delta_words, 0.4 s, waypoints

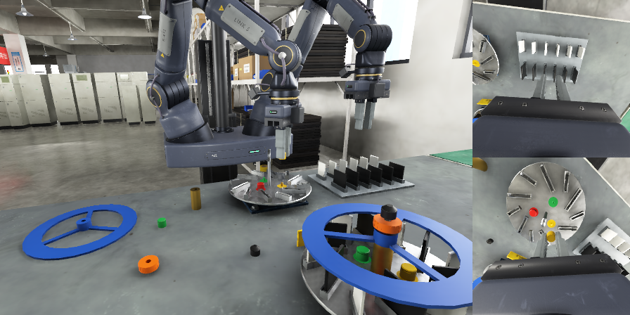R 112 171 624, 0 100 0, 57 0 82, 16. L 356 124 725, 0 100 0, 96 0 28, 19. Base. Camera 296, -1 28 96, 100 3 0

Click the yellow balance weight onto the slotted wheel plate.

R right 2 down 58 tipaway 0 close 16 L right 0 B500500500
